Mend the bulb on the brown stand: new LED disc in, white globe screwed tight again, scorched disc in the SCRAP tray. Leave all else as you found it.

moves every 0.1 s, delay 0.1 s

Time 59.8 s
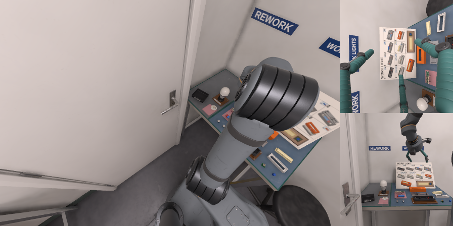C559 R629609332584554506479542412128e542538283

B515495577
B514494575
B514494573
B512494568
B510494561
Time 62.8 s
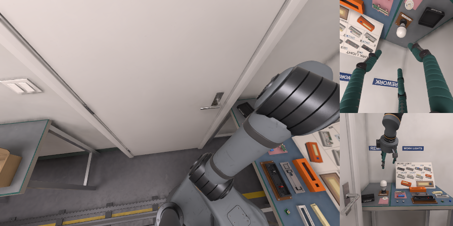C559 R640617338565571526426555538090e552538282

R513510508536531524500
R511510508533531524500
R511510507531531524500
R510511507528532526500
R511511507526534528500
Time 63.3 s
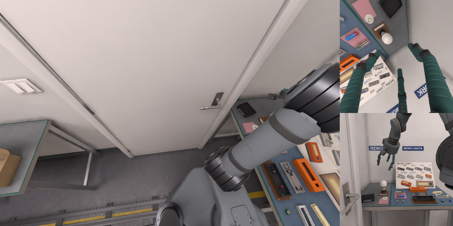C559 R647622341552576538460482590090e565537282

R511511508523535529500
R510512508519537529500
R510511508515539528500
R511512507511540527500
R512513506507542526500
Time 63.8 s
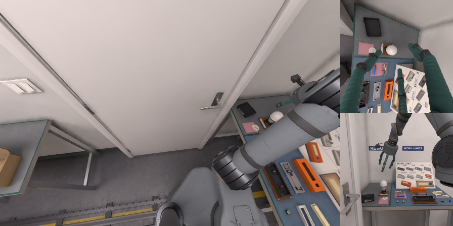C559 R653629345535586537544450575090e580541287

R513513505504544525500
R512513505502545523500
R512513505501546521500
R512513505499546519500
R512513505497545517500
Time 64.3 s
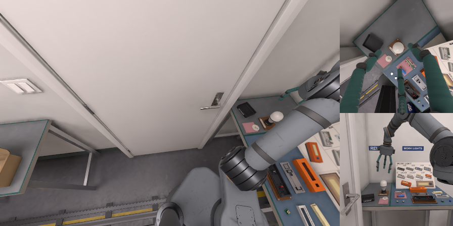C559 R660636348518597518598481507090e598553298

R511514505496541513500
R509515505496537510500
R507514504496530508500
R506512503496524506500
R506511503497517504500
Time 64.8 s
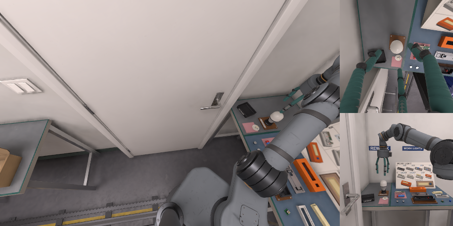C559 R665644350503600502579499439090e620577308

R503510503499511502500
R501508501500506501500
R498505502
hold
hold
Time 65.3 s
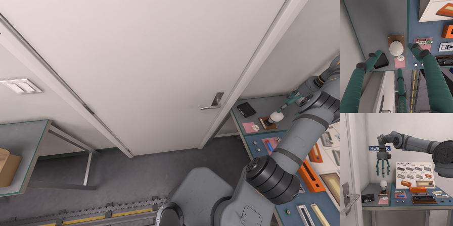C559 R665648351500600500572500430090e624584309

R501500500
hold
hold
R500503500500499500486
R500507500
R500512500500498500500
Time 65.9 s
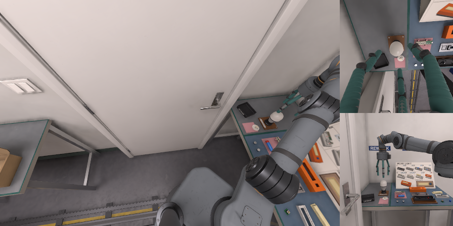C559 R665649351500600500572500431090e624584309

R500516500500497500486
R500522500500497500500
R501526500500497500500
R500526501
R500523501500499500500
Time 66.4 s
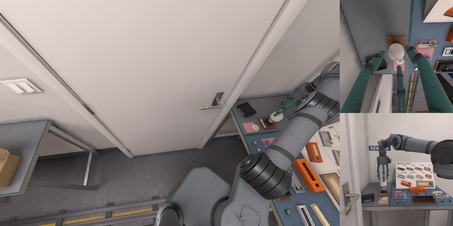C559 R666659351500600500576500435070e622586310

R500518500
R501513500
R500508500
R501504500500500500482
hold
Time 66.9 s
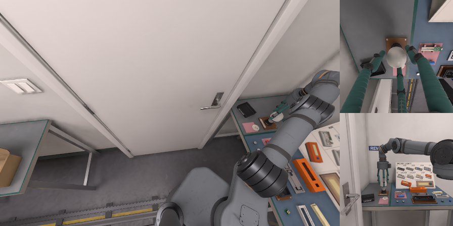C559 R666668351500600500576500435070e622591311

hold
hold
hold
hold
R500500500500500500495
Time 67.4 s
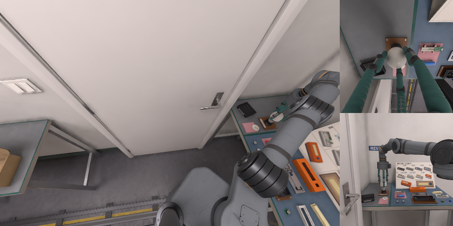C559 R666668351499600500576500435056e622591311

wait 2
R500500500500497500500
R500500500500495500500
R500500500500493500500
R500500500500492500500
hold
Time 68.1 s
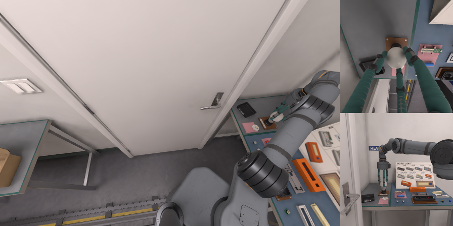C559 R666668351500600500580500440056e622591311

hold
R500500500500489500500
R500500500500478500500
R500500500500468500500
R500500500501459500500
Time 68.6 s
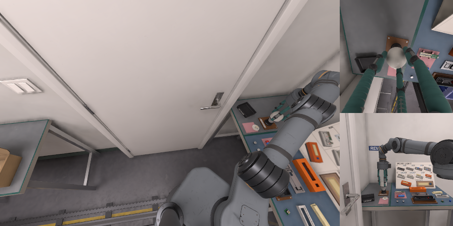C559 R666668351500600500592500462056e623589311

R500500500501452500500
R500500500500448500500
R501500500500446501500
R501500500500445501500
R501500500500445501500
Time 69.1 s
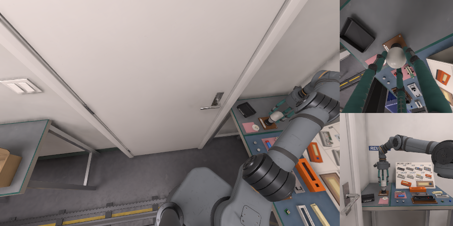C559 R666668351500600500590500544056e624586310

R501500500501445501500
R501500500501445501500
R501500500500445501500
R501500500500446501500
R501500500500445501500
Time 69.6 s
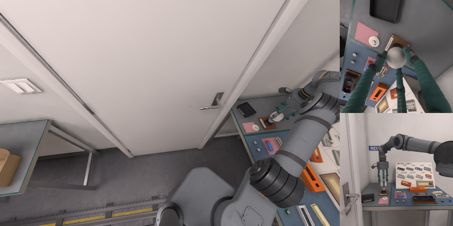C559 R666668351500600500508500600056e626585309

R501500500500445501500
R501500500500445501500
R501500500500445501500
R501500500500445500500
R501500500501446500500
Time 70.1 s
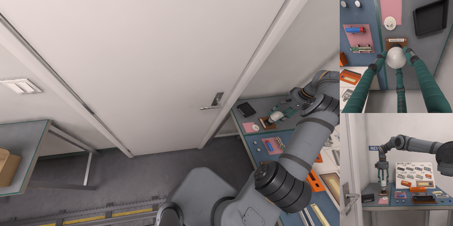C559 R665668351500600499413500548056e627585307

R501500500501446501500
R501500501500445501500
R501500501500445501500
R501500501500445501500
R501500501501446501500
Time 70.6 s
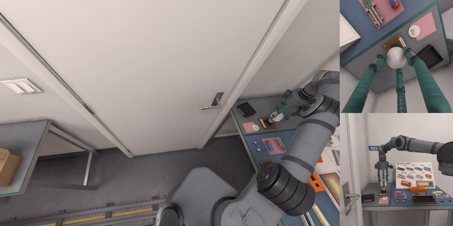C559 R665668351500600499409500459056e628586307

R501500501501452500500
R501500501500459500500
R501500501500469500500
R501500501501479500510
R501500501500489500509
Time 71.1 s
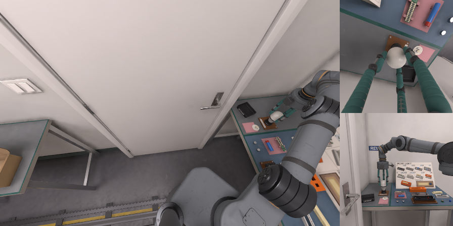C559 R666668351500600500469500405056e628586306

R501500501500496500500
hold
R500500500500503500500
R500500500500514500500
R500500500500527500500
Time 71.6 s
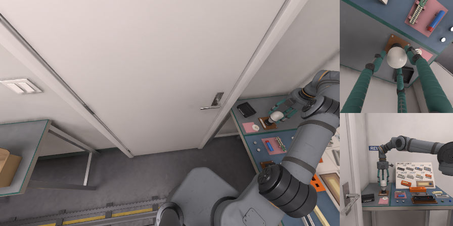C559 R666668351500600500477500403066e628587307

R500500500500540500500
R500500500500548500500
R500500500500551500500
R500500500500552499500
R500500500500552499500
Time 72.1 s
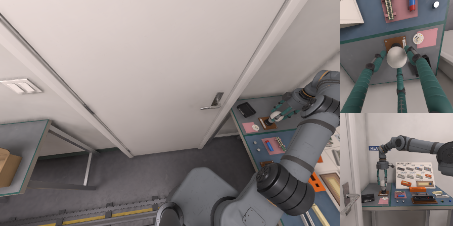C559 R666668351500600500417500444065e628586307

R500500500500552500500
R500500500500552500500
R500500500500552500500
R499500500500552500500e502501500
R500500500500552500500
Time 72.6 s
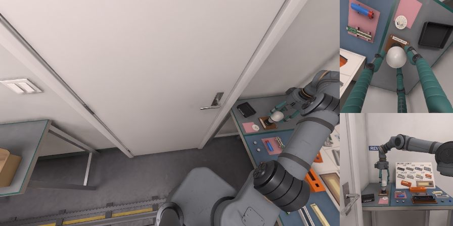C559 R666668351500600500408500538065e626585308

R500500500500552500500
R500500500500552500500
R499500501499552500500
R500500500499552499500
R501500500500552499500
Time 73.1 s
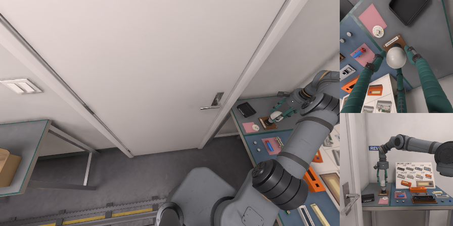C559 R665668351499600500491500600065e626585309

R501499500500552499500
R500500500500552500500
R499501501500552500500
R500500500500552499500
R500499500499551499500
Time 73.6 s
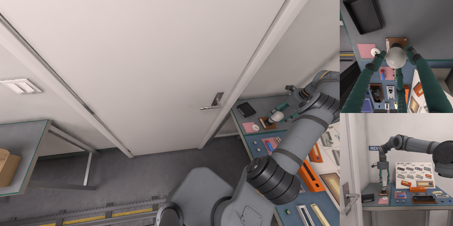C559 R666668351499600500572500569065e625585309

R500500500499546500500
R500501500500540500500
R501501499500530499500
R500499500500519500487
R500499500500509500500
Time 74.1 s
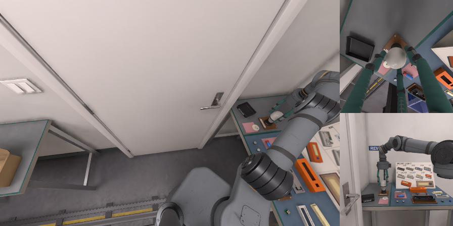C559 R666668351500600500600500497065e623587310

R501501500500503500500
hold
R500500501
hold
hold
